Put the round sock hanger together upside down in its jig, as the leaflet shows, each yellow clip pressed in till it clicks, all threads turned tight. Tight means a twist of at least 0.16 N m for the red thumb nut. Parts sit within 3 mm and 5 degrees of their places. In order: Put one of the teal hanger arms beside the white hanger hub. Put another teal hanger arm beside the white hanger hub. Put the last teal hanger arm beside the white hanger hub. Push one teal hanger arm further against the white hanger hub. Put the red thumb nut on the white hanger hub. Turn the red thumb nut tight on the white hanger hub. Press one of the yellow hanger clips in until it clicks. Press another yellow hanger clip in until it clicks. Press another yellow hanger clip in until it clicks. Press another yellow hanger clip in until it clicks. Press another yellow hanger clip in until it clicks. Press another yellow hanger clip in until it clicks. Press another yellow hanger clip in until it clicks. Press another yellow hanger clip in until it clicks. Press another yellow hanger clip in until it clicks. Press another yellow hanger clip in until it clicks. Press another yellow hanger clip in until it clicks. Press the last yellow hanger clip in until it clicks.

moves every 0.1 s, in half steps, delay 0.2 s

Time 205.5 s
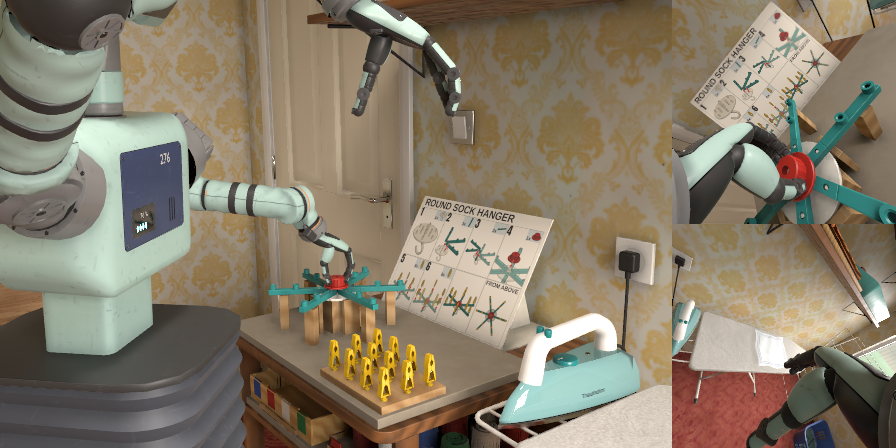C512 R518506439500600500598500479081t513490603i518589604m503590605e449480387 L499608624498600500407499463027t514482604i518443605m503442605e405550624

L496498505499582498500e513524499
L498498504499584498500
L497498502499594498500
L497498502498602501500
L498498504498604501500
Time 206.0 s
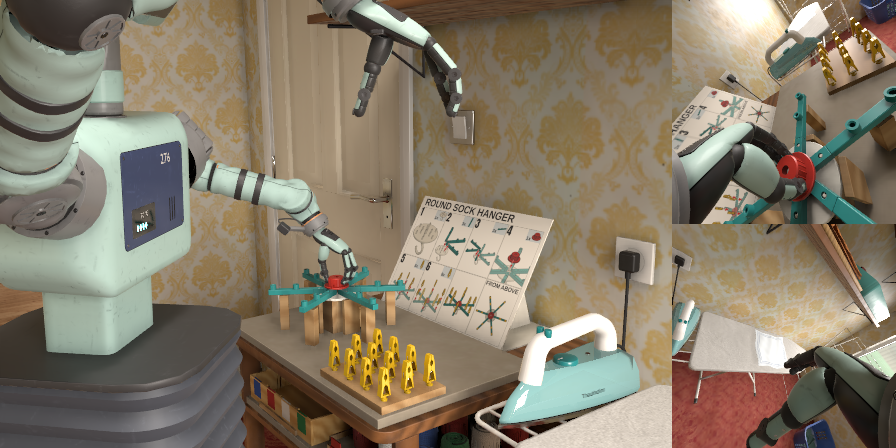C512 R518506439500600500598500479081t513490603i518589604m503590605e449480387 L498608624499600501411499545027t514482605i517443605m504442605e410542628

L498498504500602500500
L499498503500602500500
L499498503500602500500
L499498503500602500500
L499498503501602502500t498485496i500511497
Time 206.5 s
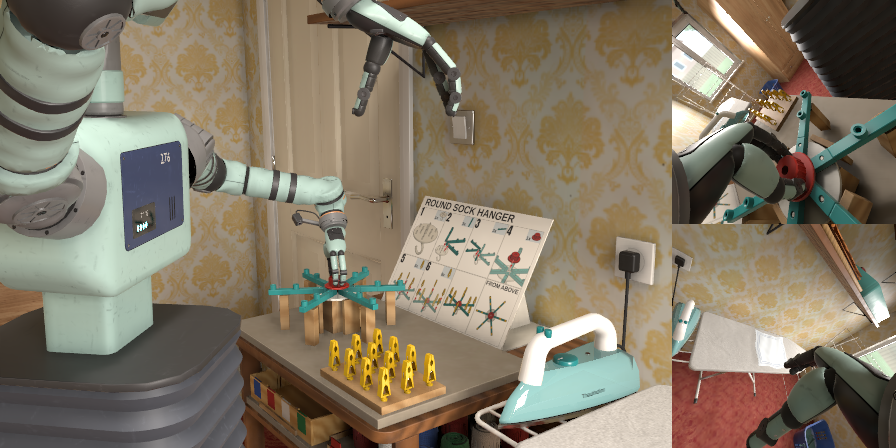C512 R518506439500600500598500479081t513490603i518589604m503590605e449480387 L498608624500600500486500599027t514482605i517443605m504442605e430546630

L501498502501602502500
L501498502500602500500
L501496502500602500500
L503498501502602499500e536484495
L503498501502604499500e525472499
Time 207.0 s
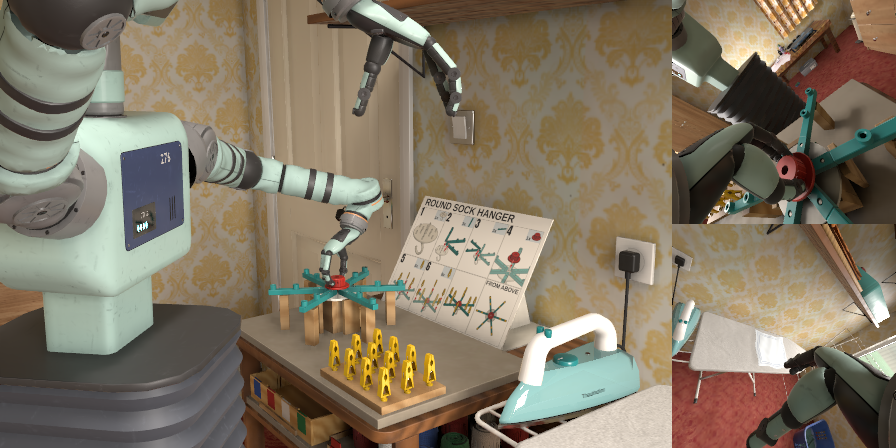C512 R518506439500600500598500479081t513490603i518589604m503590605e449480387 L498608625500600499574500567027t513482604i518443605m504442605e449545628

L501496502501604502500e514474501
L502498499501602502500
L501498497500600500500
L499498498499600498500
L499498498500582500500
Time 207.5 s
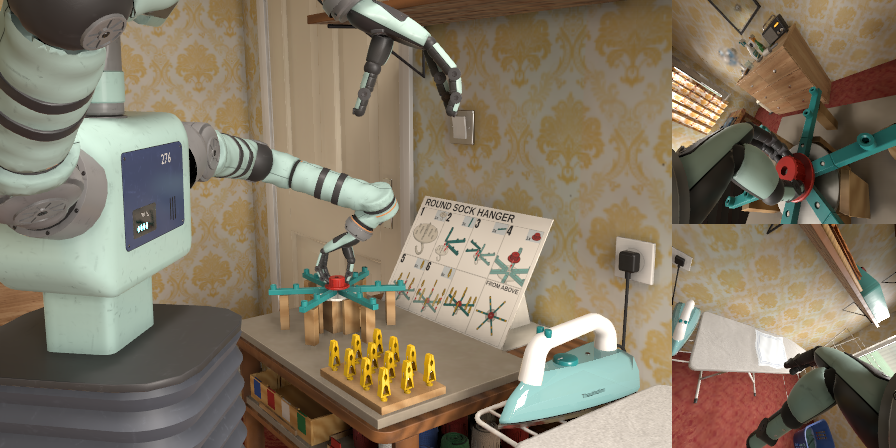C512 R518506439500600500598500479081t513490603i518589604m503590605e449480387 L499608626500600500597500476027t511482604i518444605m504441605e454540628

L498498497502540499500
L498498497502510499500t502485497i499509498m500507498
hold
hold
L497498499500494500500t501492499i500505499m500504499
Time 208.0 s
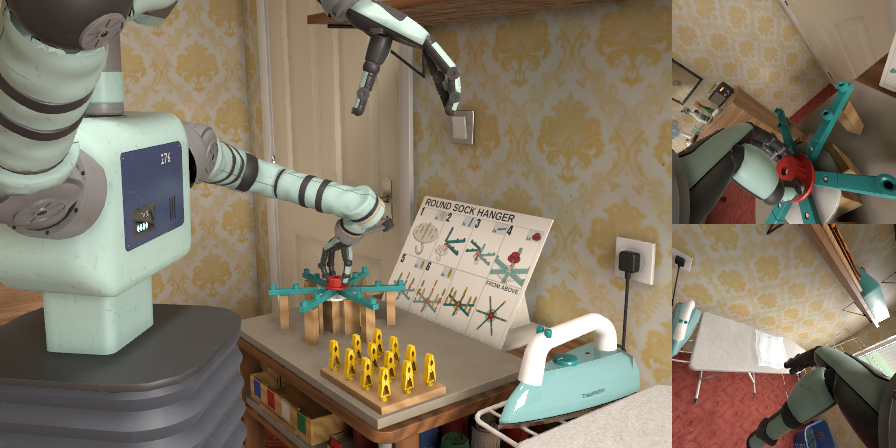C512 R518506439500600500598500479081t513490603i518589604m503590605e449480387 L499608626500600500569500427027t512482604i518444605m504442605e447546628

L497498499500490500500t500499500i500501500m500501500
L497498499500488500500t500501500i500499500m500499500
L497498499500484500500t500501500i500498500m500498500
L496498498499468498500t500502500i500498500m500498500
L496496498499450498500t500502500i500497500m500497500
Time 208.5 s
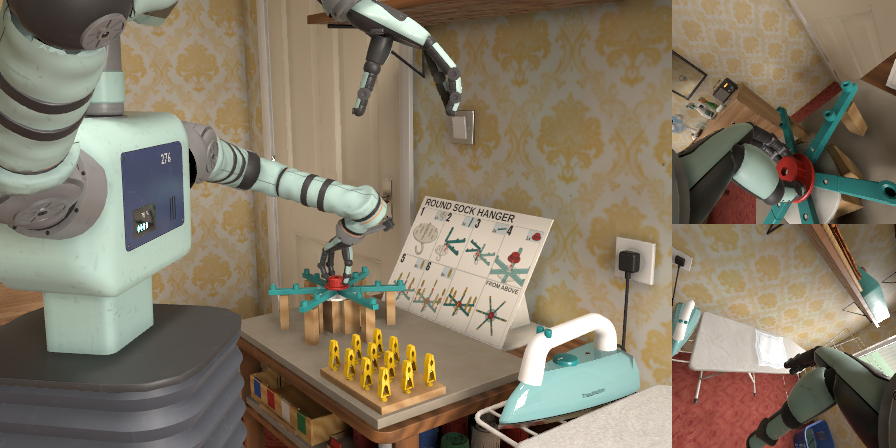C512 R518506439500600500598500479081t513490603i518589604m503590605e449480387 L499608626500600500573500432029t511484604i518443605m503441605e448544628

L497496499500426500500t501506500i500491500m500493500
L496496500500406500500t501504500i500489500
L495494499500400500500i500493500
L495494499500398500500i500498500e503492501
L495496499500398500500
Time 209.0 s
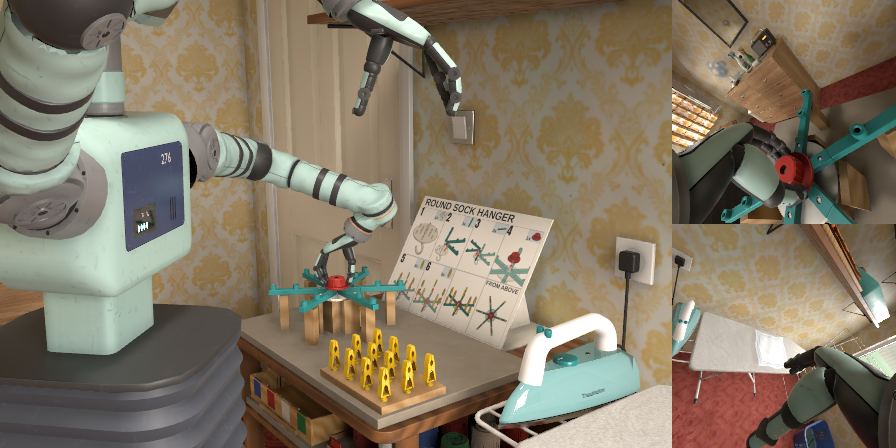C512 R518506439500600500598500479081t513490603i518589604m503590605e449480387 L499608626500600500598500483042t512488604i518434605m503434605e455539628

L495496499500398500500i500501500
L496496498499398498500
L495496496499398498500
L497496495500400500500e441498510
L497498495499400498500e417528508
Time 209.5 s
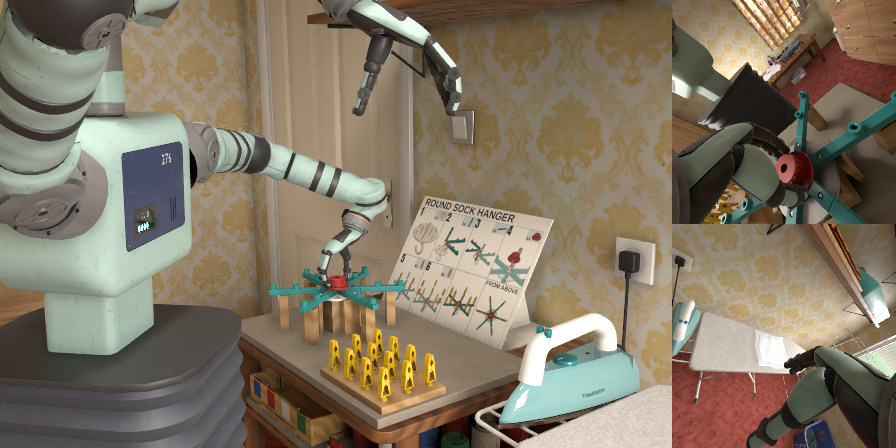C512 R518506439500600500598500479081t513490603i518589604m503590605e449480387 L498608625500600500568500573044t512489604i518432605m503433605e451535629

L496498498499398498500e406526505
L495496499500398500500
L496496498502400499500
L498496497501400497500e414494494
L498498497501398497500e421496490
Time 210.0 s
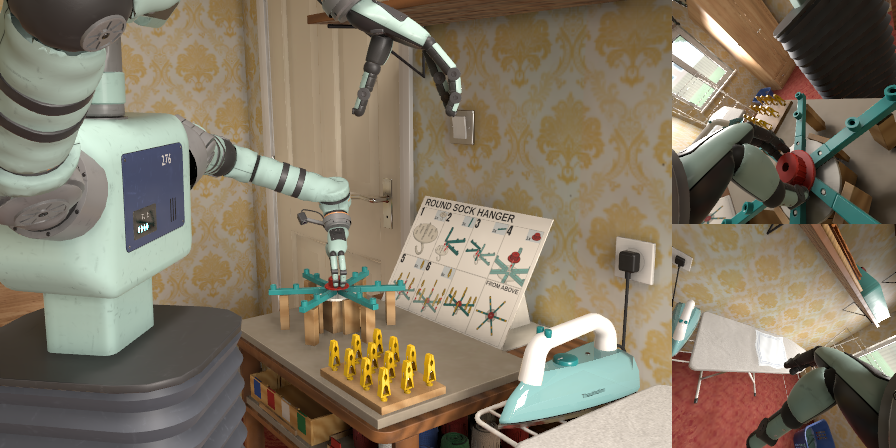C512 R518506439500600500598500479081t513490603i518589604m503590605e449480387 L498608625499600500477500597044t512489604i518432605m503433605e431537632

L498498497502400499500e436476493
Re497496502 L498496497502410499500e458470494
L500496496502422496500e480468498
L501496495501428497500e468510493
L500498493501424497500e453572478
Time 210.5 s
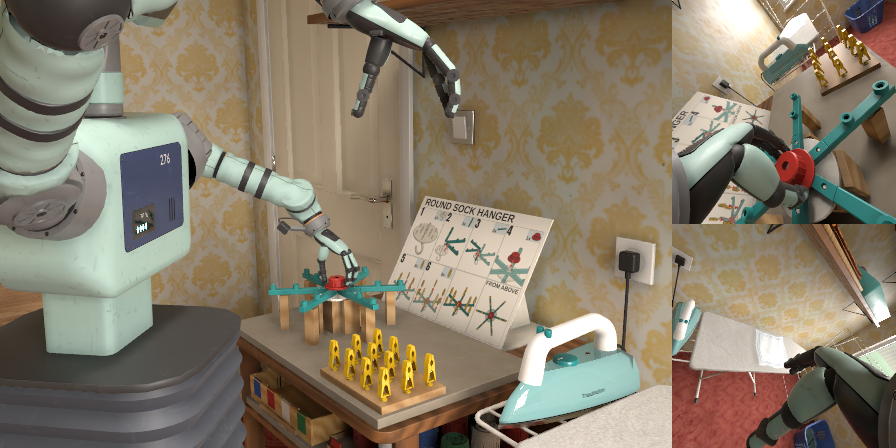C512 R518507439500600500598500479081t513490603i518589604m503590605e449480387 L498608625498600500407498538044t512489604i518432605m503433605e414531630

L501494497502416499500
L500494500502408499500
L500496500504400500500e507608468
L503494501504398500500
L503494501503398501500
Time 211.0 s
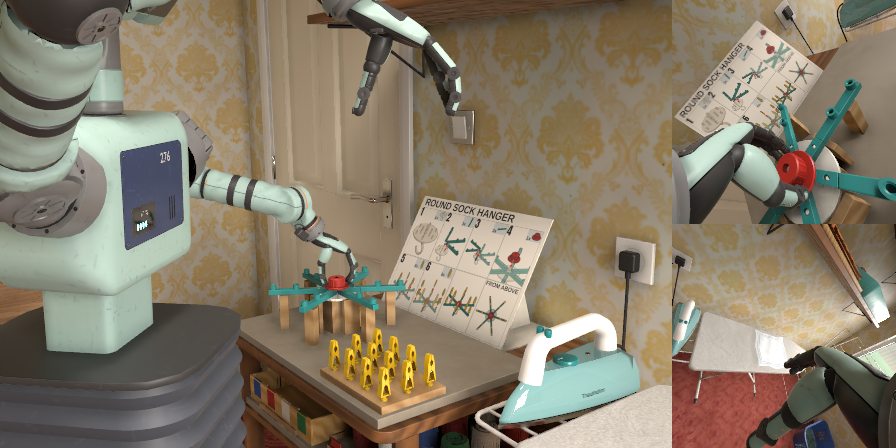C512 R518506439500600500598500479081t513490603i518589604m503590605e448479388 L498608625499600498408498461044t512489604i518432605m503432605e406547625

L502494499503398501500
L500494500504400502500
L500494500504434502500
L501494497504476502500
hold
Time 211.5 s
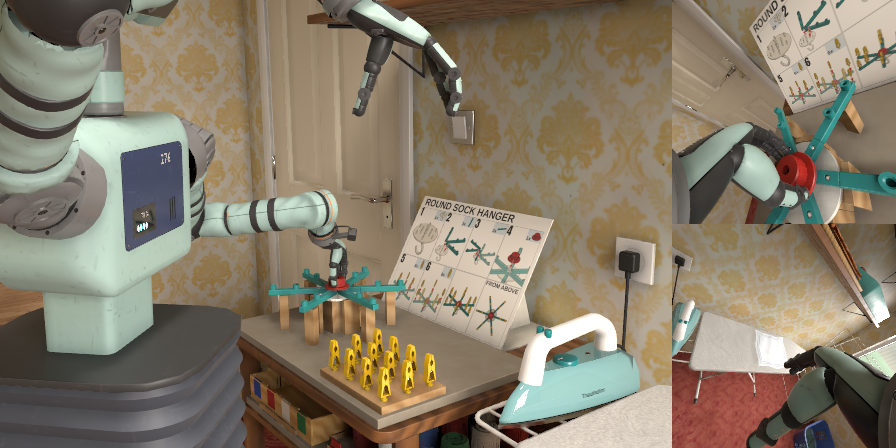C512 R518506439500600500598500479081t513490603i518589604m503590605e448479388 L499608625501600498481499402044t512489604i518432605m503432605e421572616

hold
hold
hold
Lt500495500i500504500m500504500
Li500505500m500505500
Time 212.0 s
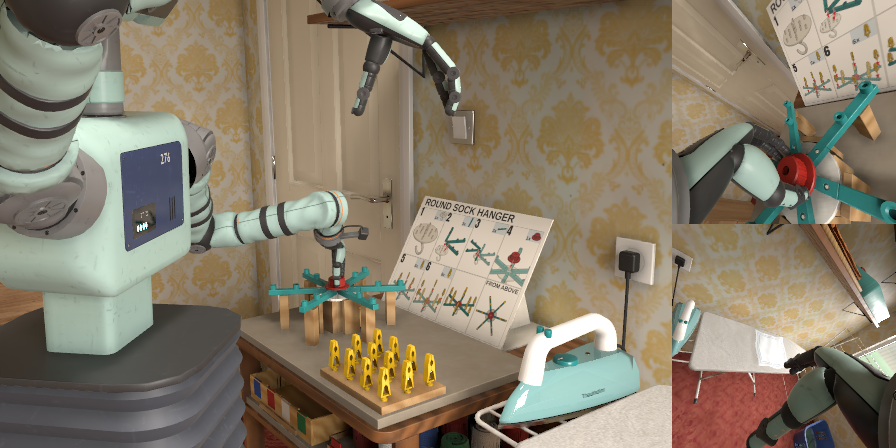C512 R518506439500600500598500479081t513490603i518589604m503590605e448479388 L499608625500600500491500400044t512489604i518432605m503432605e424576614

Lt500495500i500505500m500505500
Lt500496500i500505500m500505500
Lt500496500i500506500m500505500
Lt500501500i500506500m500505500
Li500506500m501500500
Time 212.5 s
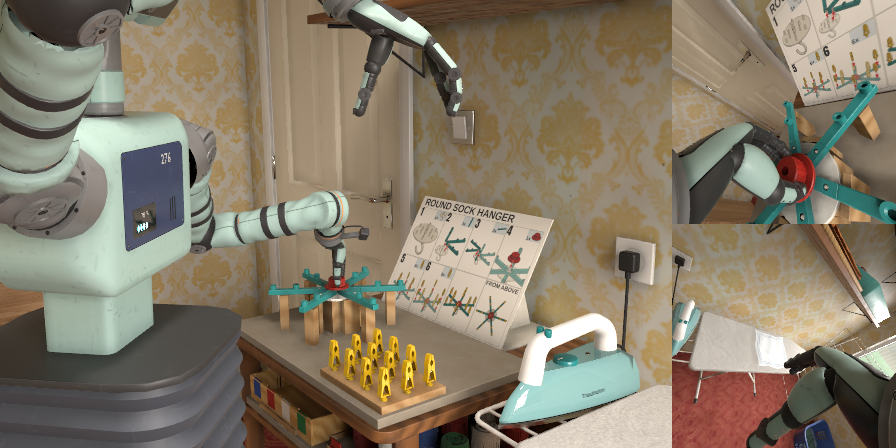C512 R518506439500600500598500479081t513490603i518589604m503590605e448479388 L499608625500600500491500400034t513485605i518438605m503438605e424576614

Lt500498500i500502500m500501500
Lt501488498i499505498m500503499
Lt501482496i499508497m500505498
L497496499500516500500
L496496500500558500500i500509498m500506499
L495496499499592498500t500483496i500510497
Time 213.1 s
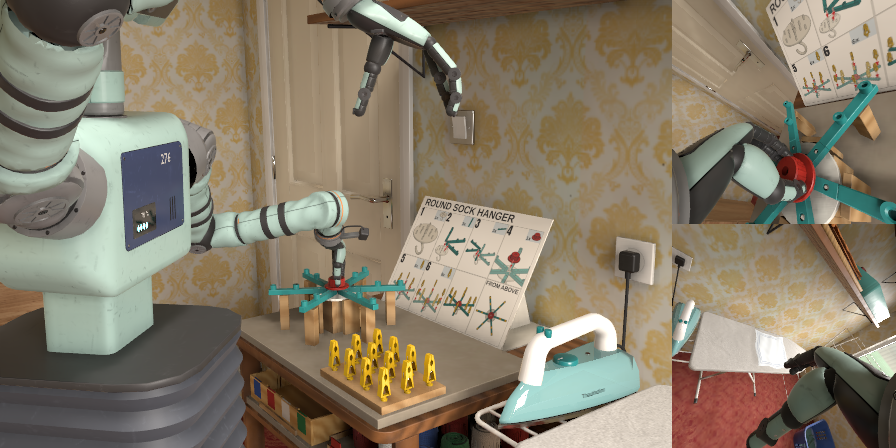C512 R518506439500600500598500479081t513490603i518589604m503590605e448479388 L499608625500600500491500400028t513483604i518443605m503441605e424576614

L495496499499608498500t500481495i500512497m500507498
L495498499499610498500t500479494i499513496
L495498499499610498500
L495498499499604498500t499480494
L496498500499588498500t499480495m501507498
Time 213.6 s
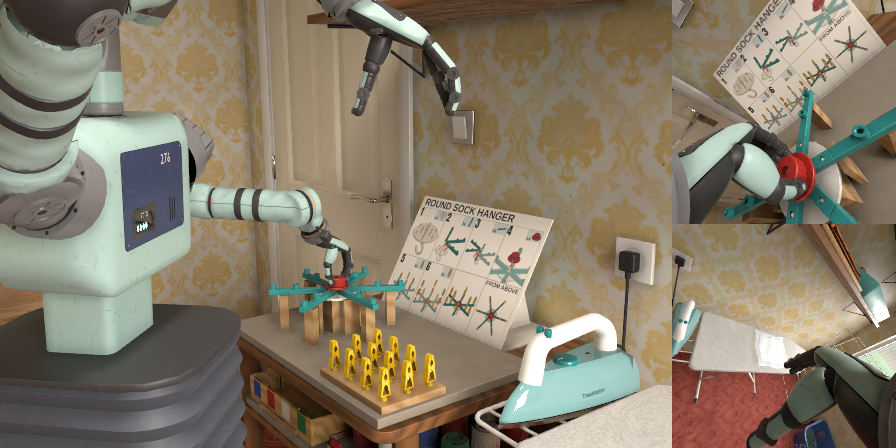C512 R518506439500600500598500479081t513490603i518589604m503590605e448479387 L499608624499600500422499437026t514482604i518444605m503442605e408555623

L496496500499576498500
Re500500500 L495498503500570500500e536430519
L497498506500572500500e513514502
L496498505500578500500e502568492
L497498502499588498500
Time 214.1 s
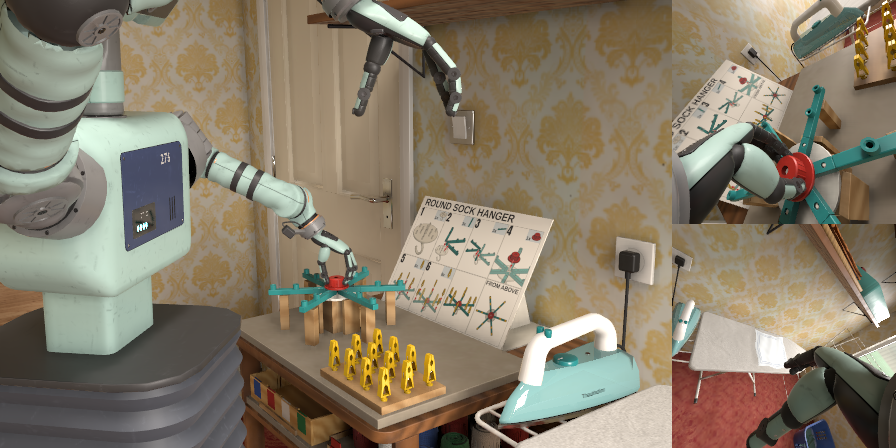C512 R518506439500600500598500479081t513490603i518589604m503590605e448479388 L498608624499600500401499515026t514482604i518444605m503441605e411530630

L497498502497600499500
L497498502498606501500t498481494
L499498503500608500500
L499498503500610500500
L499498503500610500500
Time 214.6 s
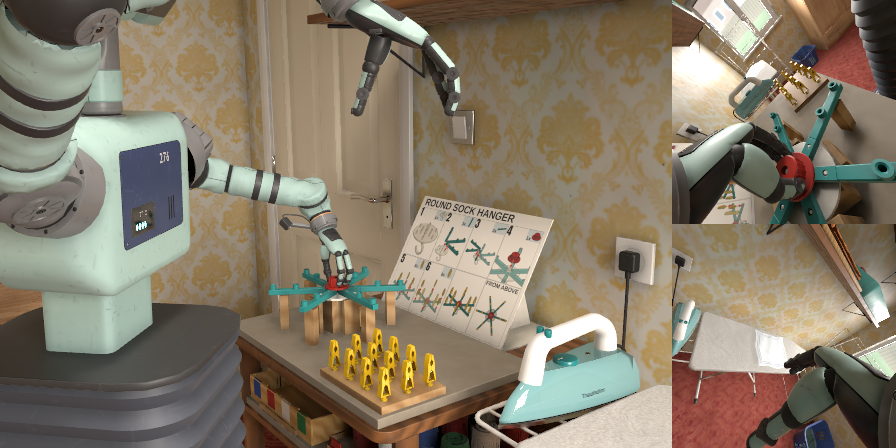C512 R518506439500600500598500479081t513490603i518589604m503590605e448479387 L498608624500600500447500585026t513481604i518443605m503441605e420544630

L502498503501608502500
L502496503501608502500
L501496502502608499500
L503498501502608499500
L503496501501586502500
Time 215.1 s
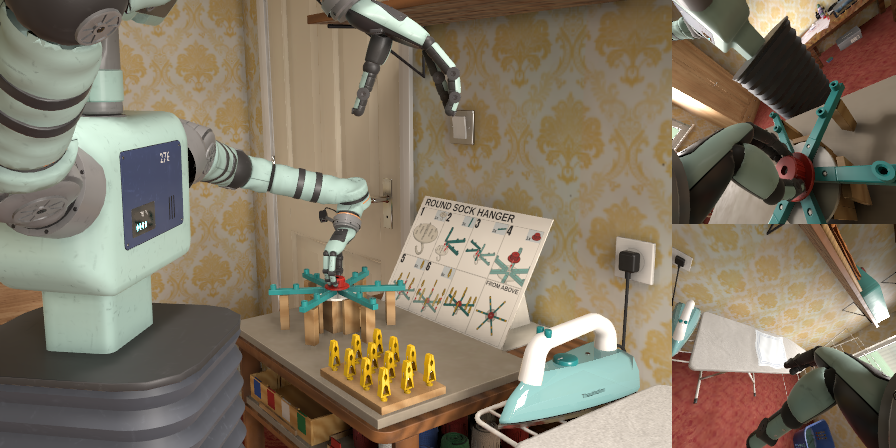C512 R518506439500600500598500479081t513490603i518589604m503590605e448479387 L497608625500600499547500588026t513481604i518444605m503441605e444544629

L500496500501540502500
hold
hold
L499496498500530500500t499486497i500510498m500507498e509494499
L502496499500560500500t499487497i500509498e515490498
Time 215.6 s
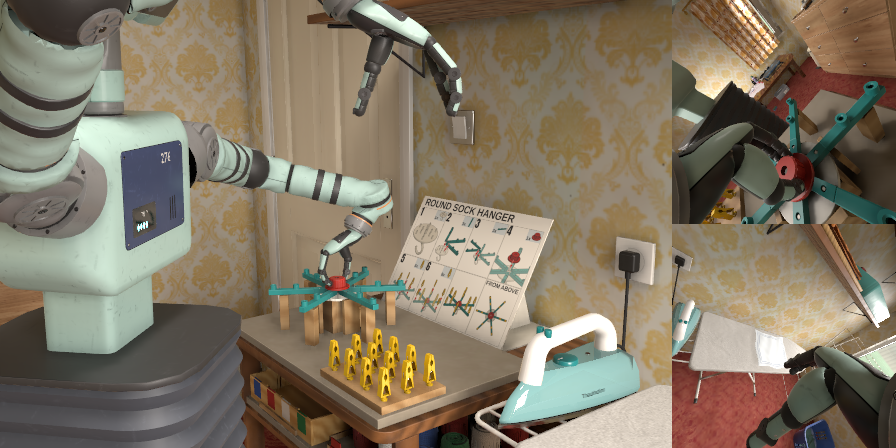C512 R518506439500600500598500479081t513490603i518589604m503590605e448479387 L498608626500600500588500548026t512481604i518444605m503441605e452544628

L502496499502568499500t500485496i499510497e516484500
L501498497502564499500t500482495i499511496m501508497
L499496498500538500500t500480495i499513496m501509497
Lm501508497
L499498498499504498500t497481495
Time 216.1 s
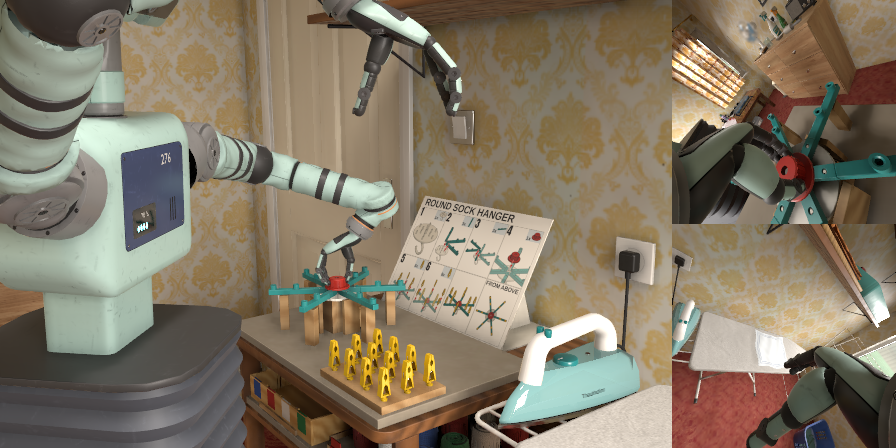C512 R518506439500600500598500479081t513490603i518589604m503590605e448479387 L498608626500600500600500503027t514482604i518443605m503441605e454542628

hold
L499496498500500500500
hold
hold
L499496498500530500500e501490502
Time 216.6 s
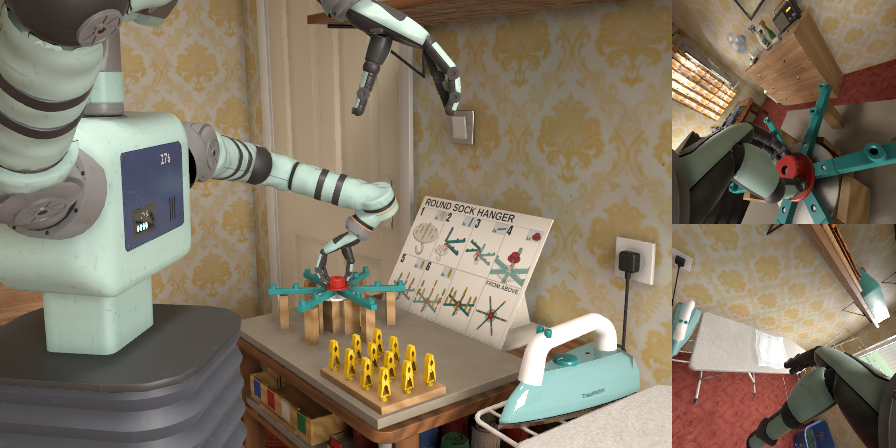C512 R518506439500600500598500479081t513490603i518589604m503590605e448479388 L498608626500600499600500497026t514481604i518443605m503441605e454542628

L500498500500558500500
L500498500500568500500
L499496498502564499500t495481495
L500496500502540499500
L501498502500516500500t489481494i500515495
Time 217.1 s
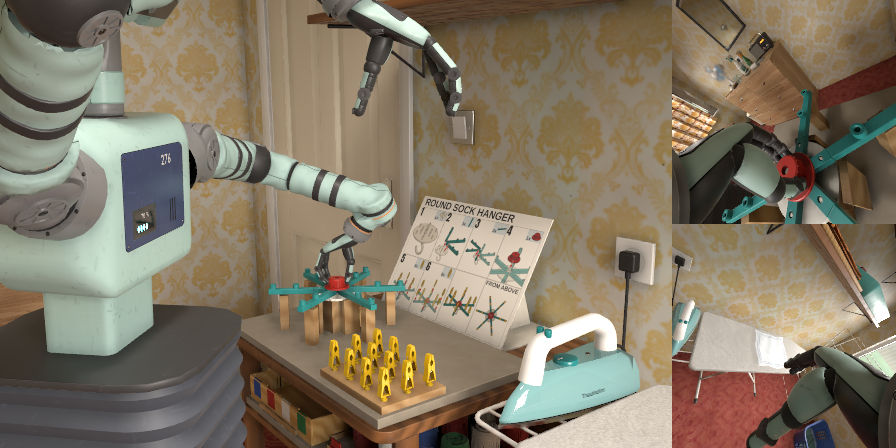C512 R518506439500600500598500479081t513490603i518589604m503590605e448479388 L498608626499600499593500464026t516481604i518443605m503441605e453542628

hold
Li499509497m501509497
L495496491500506500500
L495496491499534498500
L495498491499560498500
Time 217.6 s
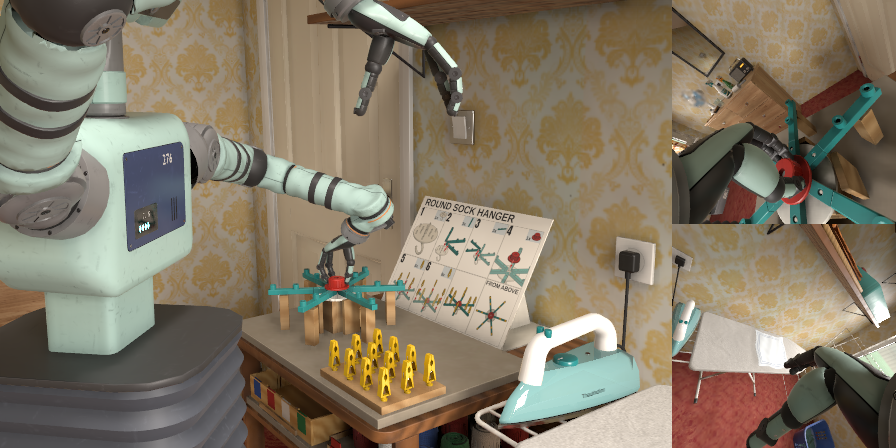C512 R518506440500600500598500479081t513490603i518589604m503590605e448479387 L499608627500600500585500448022t515479604i518447604m503441605e451543628

L494496494500546500500t491484495
hold
Lt496484495i500510497m500507498
hold
L493498492500506500500
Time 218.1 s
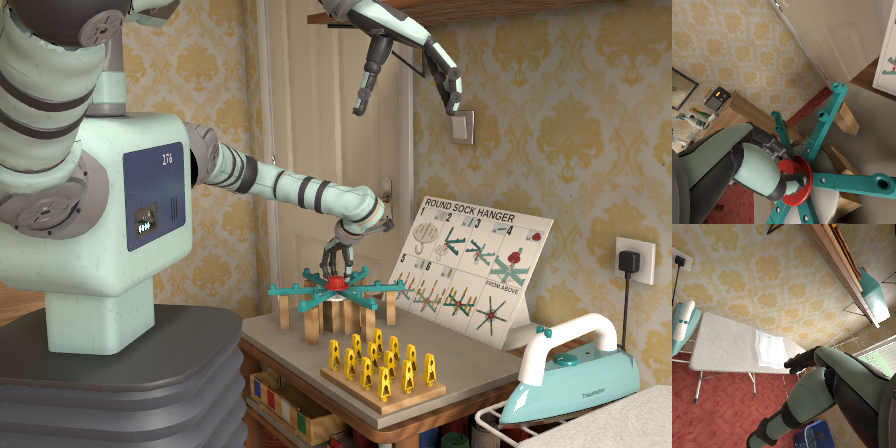C512 R518506440500600500598500479081t513490603i518589604m503590605e448479387 L500608626500600500565500424021t519478604i517447604m503442605e446547628

L494498494500536500500e476518498
L496498493498562501500e454530496
L496496493498544501500e466526497
L493498492499516498500t492485496i499512497m501509498e485514497
hold
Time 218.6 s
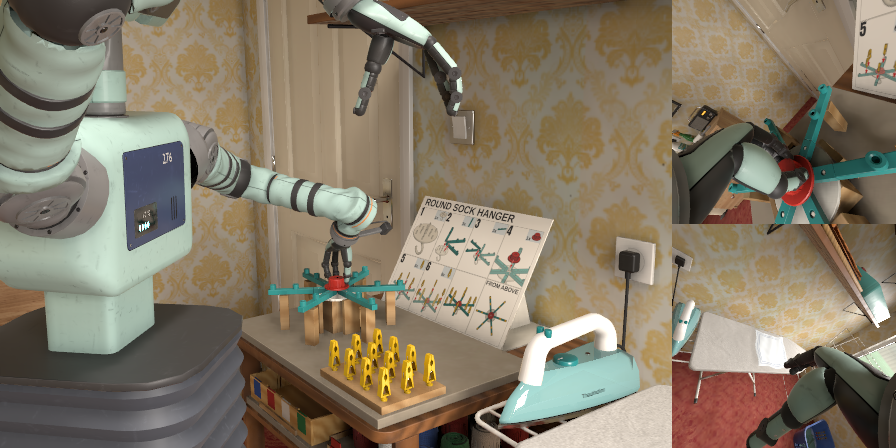C512 R518506440500600500598500479081t513490603i518589604m503590605e448479387 L500608626499600500545500410017t524475603i518447605m503442605e441550628

L492496493
Lt494488496i499511496
L492498493500494500500t493495498i499504498m501504498
L492498493500490500500t493509501i500492500m501496499
L492498493498488501500t492518503i500484501m500490500
